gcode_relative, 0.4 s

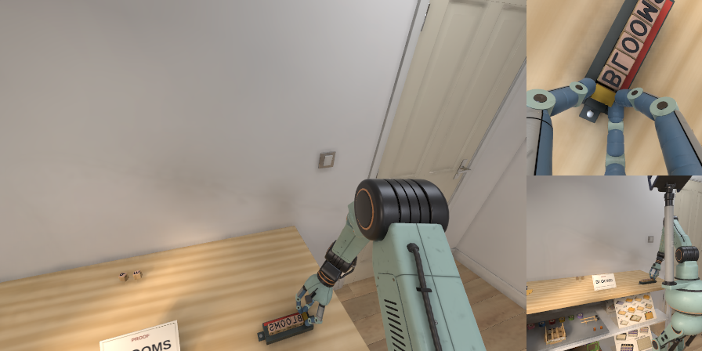R 385 -44 843, -7 44 -90, 100 3 -7, 16, tips 0 -31 148, 6 6 146, -7 6 146. Base. Camera 60 187 1566, 86 -22 -46, -25 -97 0

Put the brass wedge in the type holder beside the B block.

G91 G1 X0.2 Y0.0 Z-0.5 A0.0 B0.0 C0.0 S22.5
M100 (thumb) 0.0 -16.9 3.2
M100 (index) 7.4 7.1 3.4
M100 (middle) -8.0 7.1 3.2
